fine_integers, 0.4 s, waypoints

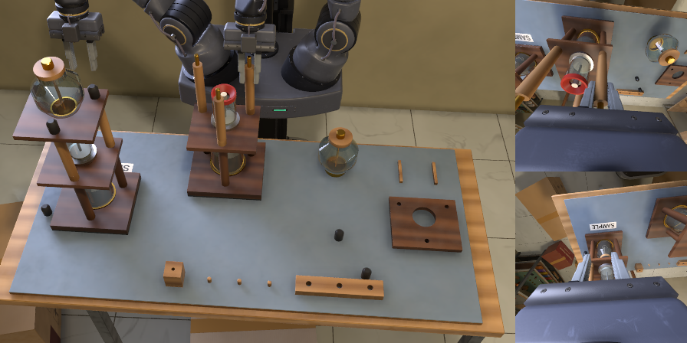R 315 -399 319, 26 0 -97, 0 100 0, 38. L 331 -10 319, 34 0 -94, 0 100 0, 21. Base. Camera 1317 86 1280, -60 -5 -80, -7 100 0
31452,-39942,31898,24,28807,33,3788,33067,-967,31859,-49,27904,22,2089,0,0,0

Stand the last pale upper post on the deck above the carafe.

31458,-39926,31904,24,28811,30,3788,33063,-927,31644,-51,27913,25,29,-15,-15,2
